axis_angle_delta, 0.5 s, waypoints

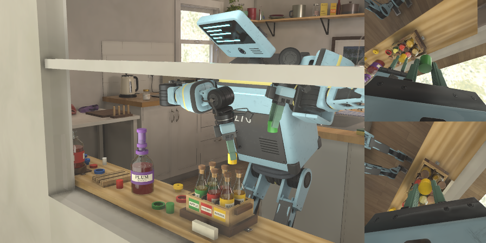R 402 125 248, -15 15 -98, 71 70 0, 31. L 384 272 380, 16 -14 -98, 65 76 0, 31. Base. Camera 1441 919 599, -69 -70 -18, -71 70 0

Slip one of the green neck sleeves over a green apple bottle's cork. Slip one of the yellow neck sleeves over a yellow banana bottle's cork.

right position: -1.5 1.7 -2.2; rotation: 0.50 0.86 -0.07 0.5; gripper: 2.9
left position: 0.0 0.0 0.0; gripper: 2.9
